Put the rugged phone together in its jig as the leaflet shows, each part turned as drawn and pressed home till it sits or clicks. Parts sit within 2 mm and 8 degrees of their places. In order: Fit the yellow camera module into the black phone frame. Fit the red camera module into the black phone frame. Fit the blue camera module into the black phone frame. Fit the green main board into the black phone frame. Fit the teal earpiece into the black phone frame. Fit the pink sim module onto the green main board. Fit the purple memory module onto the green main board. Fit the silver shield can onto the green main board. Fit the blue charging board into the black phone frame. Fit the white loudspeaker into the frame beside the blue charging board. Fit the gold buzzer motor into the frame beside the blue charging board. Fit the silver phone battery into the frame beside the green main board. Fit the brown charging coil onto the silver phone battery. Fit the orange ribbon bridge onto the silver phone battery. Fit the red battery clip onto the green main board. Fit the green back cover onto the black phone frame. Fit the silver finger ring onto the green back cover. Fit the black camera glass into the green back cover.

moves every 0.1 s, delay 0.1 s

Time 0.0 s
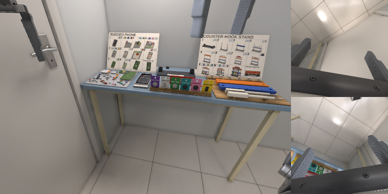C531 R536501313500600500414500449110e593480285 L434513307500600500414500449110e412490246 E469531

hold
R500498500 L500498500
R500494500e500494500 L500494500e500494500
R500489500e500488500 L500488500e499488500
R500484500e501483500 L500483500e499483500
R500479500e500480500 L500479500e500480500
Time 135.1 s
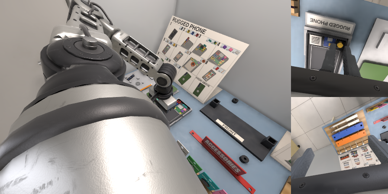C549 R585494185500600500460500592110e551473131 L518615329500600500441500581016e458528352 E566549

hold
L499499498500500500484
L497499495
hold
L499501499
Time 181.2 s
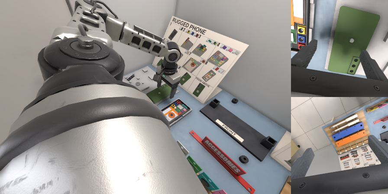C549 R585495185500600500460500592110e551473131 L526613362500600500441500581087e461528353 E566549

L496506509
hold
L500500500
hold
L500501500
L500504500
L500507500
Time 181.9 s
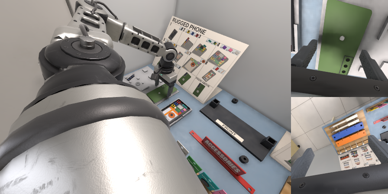C549 R585495185500600500460500592110e551473131 L524616365500600500441500581087e461528353 E566549

L500507500
L500506500
L500504500
L500502500
hold
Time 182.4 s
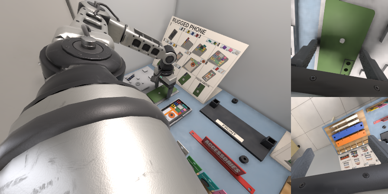C549 R585495185500600500460500592110e551473131 L524619365499600500441500581087e463529353 E566549

hold
L500500500500501499489
hold
L500500500500500500500
hold
hold
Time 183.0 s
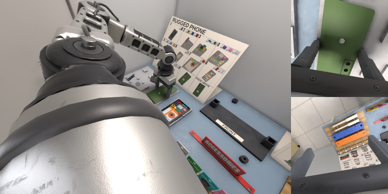C549 R585495185500600500460500592110e551473131 L524619365500600500441500581078e462529353 E566549

hold
L500493500
L500486499
L501484494
L503485487
L507484476
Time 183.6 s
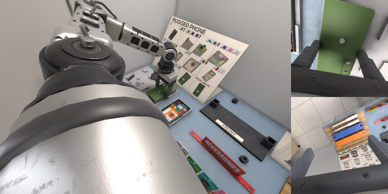C549 R585495185500600500460500592110e551473131 L524614364500600500442500581078e461528353 E566549

L510484465
L511490459
L511498457
L511507458
L511513461e522507505
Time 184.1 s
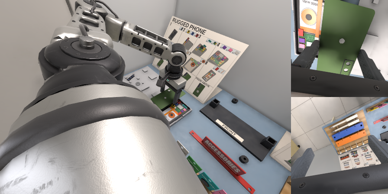C549 R585495185500600500460500592110e551473131 L529608345500600500441500581078e462528353 E566549

L508515471e521504504
L505513482
L502508491
hold
hold
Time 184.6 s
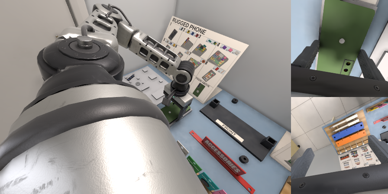C549 R585495185500600500460500592110e551473131 L533615332500600500441500581078e471531355 E566549

L500501500
L500502501
hold
L500501500
hold
L500501500
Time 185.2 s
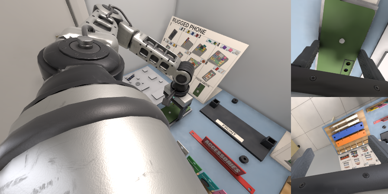C549 R585495185500600500460500592110e551473131 L533615332500600500441500581078e472531355 E566549

hold
hold
hold
L500500500500500500504
hold
hold
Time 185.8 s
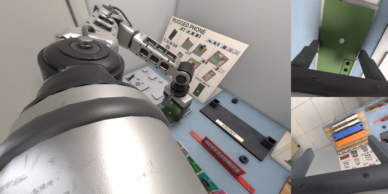C549 R585495185500600500460500592110e551473131 L533616332500600500441500581082e472531355 E566549

hold
hold
hold
L500499500
L500496500
L500495500
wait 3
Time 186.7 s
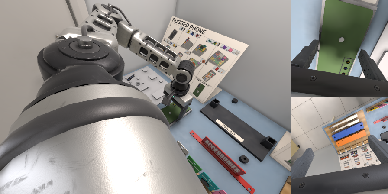C549 R585495185500600500460500592110e551473131 L533614332500600500441500581082e471531355 E566549

L500500500500500500485
hold
hold
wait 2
L499502500
L500503500
